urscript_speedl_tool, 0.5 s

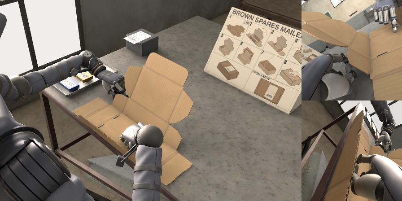R -32 833 817, 20 93 30, -64 -11 76, 0, tips 32 78 94, 29 110 122, 5 40 64, -10 38 58, -22 38 54. L -116 845 1093, 35 85 -39, -75 50 44, 0, tips 32 -78 95, 29 -109 122, 6 -40 64, -10 -37 59, -22 -38 54. Base. Camera 1565, 1 61 79, 100 -1 0

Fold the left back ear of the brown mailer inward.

speedl(in_tool([0.000, 0.000, 0.000, 0.00, 0.00, 0.00]), a=5) # right
rq_move(255) # right
set_thumb([0.000, 0.000, 0.000]) # right
set_index([0.000, 0.002, -0.001]) # right
set_middle([0.000, 0.000, 0.000]) # right
set_ring([0.000, 0.000, 0.000]) # right
set_little([0.000, 0.000, 0.000]) # right
speedl(in_tool([0.002, 0.032, -0.018, -0.06, -0.04, -0.09]), a=5) # left
rq_move(255) # left
set_thumb([0.000, 0.000, 0.000]) # left
set_index([0.000, 0.000, 0.000]) # left
set_middle([0.000, 0.000, 0.000]) # left
set_ring([0.000, 0.000, 0.000]) # left
set_little([0.000, 0.000, 0.000]) # left
set_base([0.000, 0.000, 0.000])
